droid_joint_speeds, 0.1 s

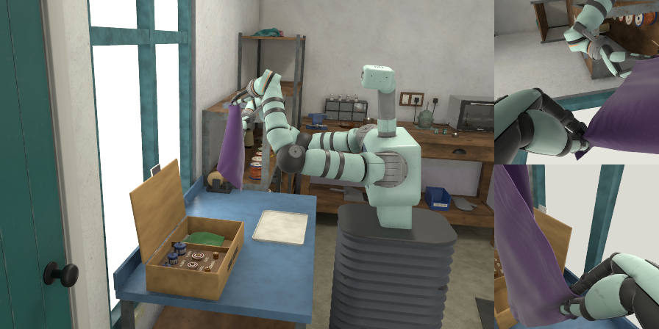R joints 73 37 -10 72 115 -108 55, 600 -128 351, -28 56 -78, 89 46 1, 0, tips 15 35 105, 19 43 106, 2 37 105. L joints 93 39 -26 88 91 -82 -14, 597 30 523, 80 -11 -59, -4 97 -23, 0, tips 10 -38 104, 19 -41 105, 2 -39 106. Torso joints 243. Base. Camera 290 1589 758, 16 -95 -28, -98 -17 3

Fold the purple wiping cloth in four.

[0.03, 0.08, -0.02, 0.08, -0.29, 0.06, -0.09, 1.00, 0.000, 0.000, 0.000, 0.000, 0.000, 0.000, 0.000, 0.000, 0.000, -0.06, -0.03, -0.12, 0.06, -0.49, 0.06, 0.69, 1.00, 0.000, 0.000, 0.000, 0.000, 0.000, 0.000, 0.000, 0.000, 0.000, 0.000, 0.000, 0.000, 0.00]
